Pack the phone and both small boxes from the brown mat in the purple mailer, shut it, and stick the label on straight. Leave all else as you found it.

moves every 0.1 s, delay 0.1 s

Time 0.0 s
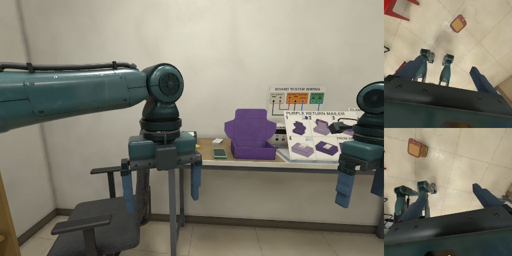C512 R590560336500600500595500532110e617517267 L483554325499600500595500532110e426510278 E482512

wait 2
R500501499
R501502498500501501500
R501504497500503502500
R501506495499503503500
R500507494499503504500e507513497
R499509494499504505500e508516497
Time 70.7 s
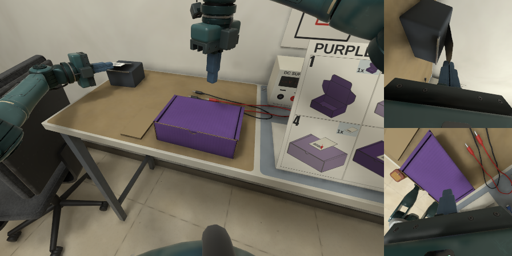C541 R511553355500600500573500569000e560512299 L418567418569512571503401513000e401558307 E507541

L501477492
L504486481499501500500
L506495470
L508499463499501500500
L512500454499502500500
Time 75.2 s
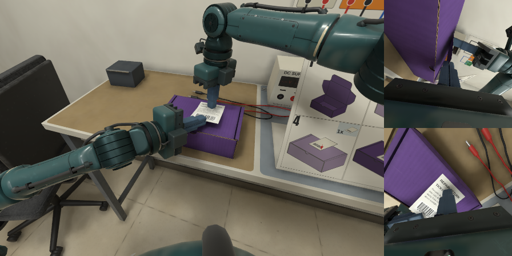C541 R513576358500600500575500566000e564522303 L504571339575518563507402520000e392582288 E507541

hold
hold
L500500500500500500516
hold
hold
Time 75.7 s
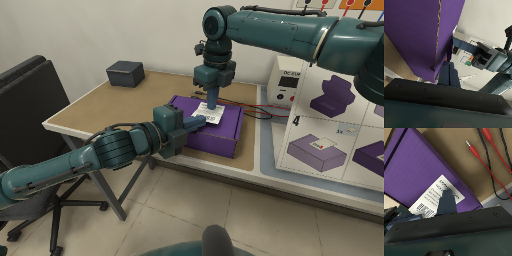C541 R513576359500600501575500566000e564523303 L504572339575518563507402520001e392582288 E507541

hold
hold
hold
L499500498
L496498491
R500507500 L493497485
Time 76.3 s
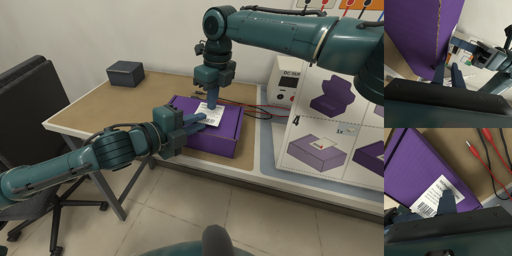C541 R513576359500600501575500566000e564523303 L503571339575518563507402519016e392582288 E507541

R500506500 L489496483e487493490
R500503498 L482495486e480486487
R498499492 L470495498e469475479
R495495484 L460494508e462464472
R493496479 L456493514500500499500e463456469
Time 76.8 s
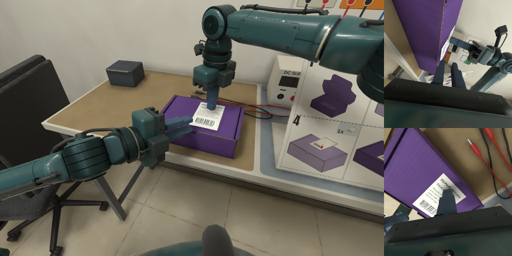C541 R512576356500600500575500566000e564522302 L493569333575518563507402519016e383577281 E507541

R494500478 L454494517
R496507486 L456494521
R498509494e501499500 L459493523500499500500
L469494522
L478496519
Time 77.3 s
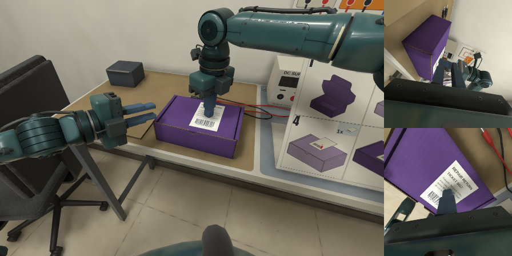C541 R510577350500600501575500566000e568520301 L471565342575518563507402520016e368554266 E507541

L483497517
L483496517
R499502497 L485496517
R498500496 L487496517500499500500
R498498495 L489496516
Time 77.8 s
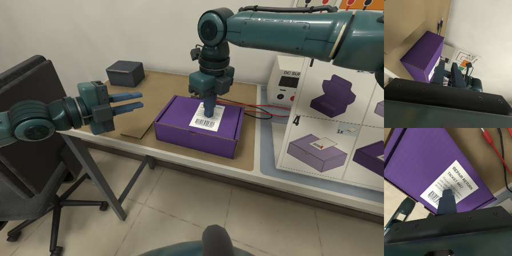C541 R510576349500600501575500566000e568519301 L462564351575518563507402520016e366547265 E507541

R498496495 L490496515
R498495494 L490495515
R496497486 L490496517
R494499480500500499500 L491495517501500500500
R495505482 L494496511
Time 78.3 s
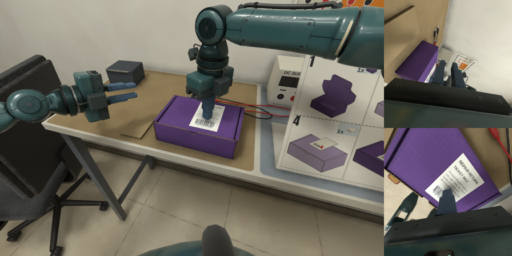C541 R508575344500600500575500566000e569518301 L457561359575518563507402520016e367548267 E507541

R496510490
R499508496
hold
R499499499
R499495499
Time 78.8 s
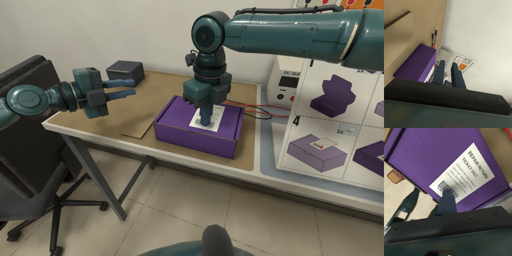C541 R507577340500600501575499566000e571518300 L456560361575518563507402520016e368549268 E507541

R500494499
hold
hold
hold
R504488499500500500540 L500497501500500500540
R509476497500500501540 L500494501500500500540
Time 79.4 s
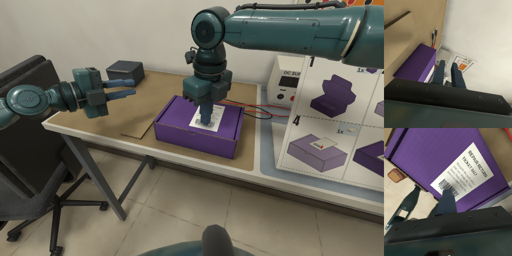C541 R507575340500600500575500566000e570517300 L456560361575518563507402519016e368549268 E507541

R517467494500500501540e514482490 L498491500500500500540
R525465492500500500540 L495491499500500500539
R533466489500499499540 L491490500
R539470487500499500540 L488492500
R541473486500500500533 L487493500
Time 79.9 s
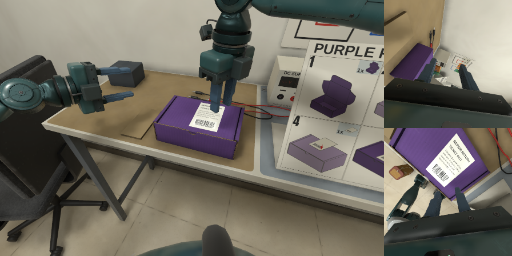C541 R517560337500600500575500566037e579510294 L454556361575518563507402519058e367548267 E507541

R539475487e530491479 L487493500
R530481489e521492483 L490494501
R521487493 L494496501
R512493496 L497498500
hold
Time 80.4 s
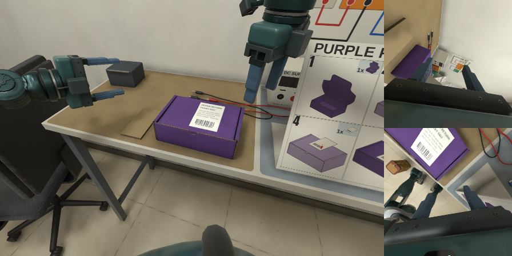C541 R534548331499600501575500566070e593507285 L449553361575518563507402519070e366546264 E507541

hold
hold
hold
hold
hold
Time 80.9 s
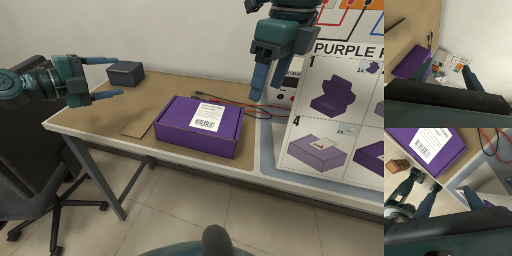C541 R535548330500600500575500566070e594506285 L448553361575518563507402519070e366546263 E507541

hold
hold
hold
hold
hold
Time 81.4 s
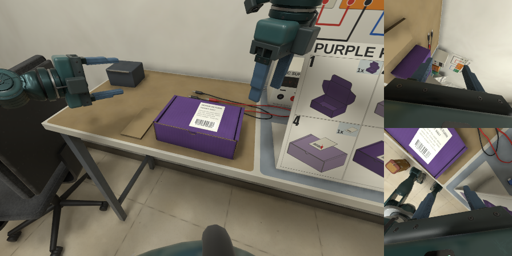C541 R535548330500600500575500566070e594507285 L448553361575518563507402519070e366546263 E507541

done
